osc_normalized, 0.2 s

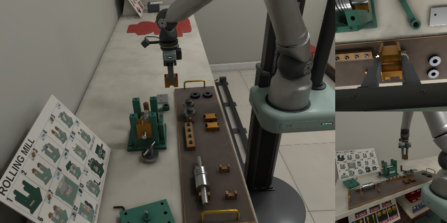R -25 -447 206, 0 1 -100, -100 0 0, 33. Base. Camera 973 -439 718, -83 -3 -56, 1 100 -7

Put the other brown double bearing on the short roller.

[0.152, -0.258, 0.025, 0.000, 0.000, 0.000, 0.59, 0.000, 0.000, 0.000]
